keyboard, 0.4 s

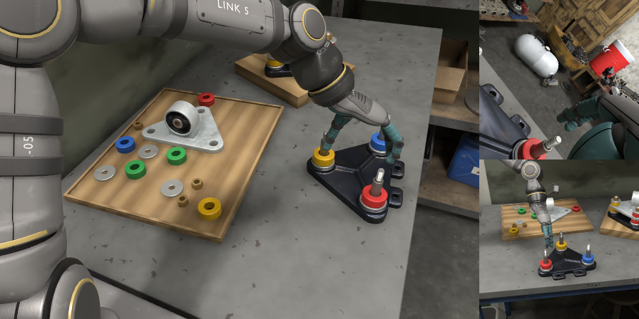R 165 395 446, 0 100 1, 96 0 -29, 81, tips 13 -9 104, 20 87 105, 5 87 105. Base. Camera 516, -4 67 74, 100 6 0

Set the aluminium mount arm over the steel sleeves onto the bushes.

> a80 r1 w51 e1
